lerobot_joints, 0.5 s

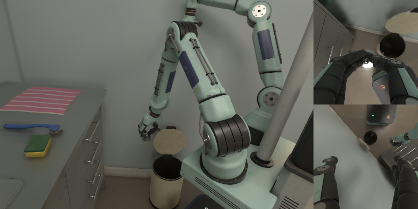R joints -10 24 7 66 -61 116 -114, 599 -231 1206, 0 0 -100, 0 100 0, 152, tips 0 -92 177, 15 90 178, -15 90 178. L joints -33 54 -23 122 19 -10 66, 566 72 734, 35 -8 -93, -44 -89 -9, 6, tips 0 16 176, 15 -8 175, -15 -18 178. Torso joints 470. Camera -139 784 1442, 60 -66 -46, -71 -70 9
{"right_j1.pos": -9.6, "right_j2.pos": 24.4, "right_j3.pos": 6.8, "right_j4.pos": 66.4, "right_j5.pos": -61.0, "right_j6.pos": 116.3, "right_j7.pos": -113.6, "right_grip.pos": 100, "right_thumb_x.pos": 0.0, "right_thumb_y.pos": -91.8, "right_thumb_z.pos": 176.7, "right_index_x.pos": 15.2, "right_index_y.pos": 90.1, "right_index_z.pos": 178.2, "right_middle_x.pos": -15.2, "right_middle_y.pos": 90.1, "right_middle_z.pos": 178.2, "left_j1.pos": -32.8, "left_j2.pos": 54.4, "left_j3.pos": -23.1, "left_j4.pos": 121.6, "left_j5.pos": 19.2, "left_j6.pos": -9.9, "left_j7.pos": 66.1, "left_grip.pos": 4, "left_thumb_x.pos": 0.0, "left_thumb_y.pos": 16.0, "left_thumb_z.pos": 175.7, "left_index_x.pos": 15.2, "left_index_y.pos": -7.6, "left_index_z.pos": 174.7, "left_middle_x.pos": -15.2, "left_middle_y.pos": -18.1, "left_middle_z.pos": 178.4, "t1.pos": 470.4}

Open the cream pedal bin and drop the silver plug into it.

{"right_j1.pos": -9.7, "right_j2.pos": 24.5, "right_j3.pos": 6.8, "right_j4.pos": 66.3, "right_j5.pos": -61.0, "right_j6.pos": 116.4, "right_j7.pos": -113.6, "right_grip.pos": 100, "right_thumb_x.pos": 0.0, "right_thumb_y.pos": -91.7, "right_thumb_z.pos": 176.7, "right_index_x.pos": 15.2, "right_index_y.pos": 90.1, "right_index_z.pos": 178.2, "right_middle_x.pos": -15.2, "right_middle_y.pos": 90.1, "right_middle_z.pos": 178.2, "left_j1.pos": -31.0, "left_j2.pos": 70.4, "left_j3.pos": -15.9, "left_j4.pos": 114.5, "left_j5.pos": 22.3, "left_j6.pos": -20.9, "left_j7.pos": 69.1, "left_grip.pos": 0, "left_thumb_x.pos": 0.0, "left_thumb_y.pos": 8.5, "left_thumb_z.pos": 173.1, "left_index_x.pos": 15.2, "left_index_y.pos": -7.8, "left_index_z.pos": 175.0, "left_middle_x.pos": -15.2, "left_middle_y.pos": -6.0, "left_middle_z.pos": 173.8, "t1.pos": 470.5}
